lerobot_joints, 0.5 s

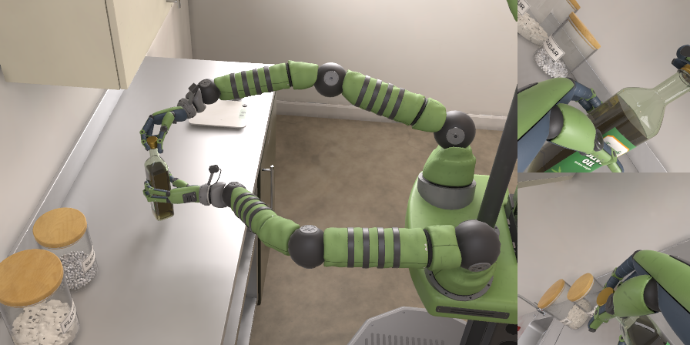R joints 5 67 19 39 40 38 -10, 925 -38 276, 3 94 -34, 100 -3 0, 10, tips 17 27 149, 17 64 144, 6 40 71. L joints 10 88 53 67 1 -54 11, 936 -62 131, 77 -62 -14, -63 -78 0, 64, tips 15 -5 148, 23 -84 144, 6 -85 145. Torso joints 549. Camera 438 1355 1400, 10 -76 -64, -99 -13 0
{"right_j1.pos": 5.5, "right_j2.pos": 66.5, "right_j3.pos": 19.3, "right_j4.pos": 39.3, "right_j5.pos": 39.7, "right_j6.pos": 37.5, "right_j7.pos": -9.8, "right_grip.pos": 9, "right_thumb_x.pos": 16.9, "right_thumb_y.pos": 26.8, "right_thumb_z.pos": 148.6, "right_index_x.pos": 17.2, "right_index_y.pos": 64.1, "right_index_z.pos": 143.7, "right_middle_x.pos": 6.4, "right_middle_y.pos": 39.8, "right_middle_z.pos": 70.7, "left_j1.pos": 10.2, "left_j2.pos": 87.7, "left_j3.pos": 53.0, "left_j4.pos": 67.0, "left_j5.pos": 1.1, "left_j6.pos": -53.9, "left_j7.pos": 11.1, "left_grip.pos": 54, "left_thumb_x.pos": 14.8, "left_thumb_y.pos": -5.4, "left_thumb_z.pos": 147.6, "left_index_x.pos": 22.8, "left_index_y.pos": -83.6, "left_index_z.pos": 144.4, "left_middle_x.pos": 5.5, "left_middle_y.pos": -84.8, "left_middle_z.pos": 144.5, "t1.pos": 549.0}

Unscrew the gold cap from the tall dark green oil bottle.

{"right_j1.pos": 8.7, "right_j2.pos": 56.9, "right_j3.pos": 27.1, "right_j4.pos": 63.0, "right_j5.pos": 45.8, "right_j6.pos": 4.9, "right_j7.pos": -15.9, "right_grip.pos": 31, "right_thumb_x.pos": 14.2, "right_thumb_y.pos": 4.1, "right_thumb_z.pos": 145.5, "right_index_x.pos": 15.0, "right_index_y.pos": 75.7, "right_index_z.pos": 143.7, "right_middle_x.pos": 6.4, "right_middle_y.pos": 34.0, "right_middle_z.pos": 79.9, "left_j1.pos": 10.3, "left_j2.pos": 87.7, "left_j3.pos": 52.9, "left_j4.pos": 67.1, "left_j5.pos": 1.1, "left_j6.pos": -54.0, "left_j7.pos": 11.2, "left_grip.pos": 42, "left_thumb_x.pos": 17.3, "left_thumb_y.pos": -41.4, "left_thumb_z.pos": 147.6, "left_index_x.pos": 20.6, "left_index_y.pos": -48.5, "left_index_z.pos": 136.1, "left_middle_x.pos": 5.5, "left_middle_y.pos": -66.8, "left_middle_z.pos": 141.3, "t1.pos": 548.8}
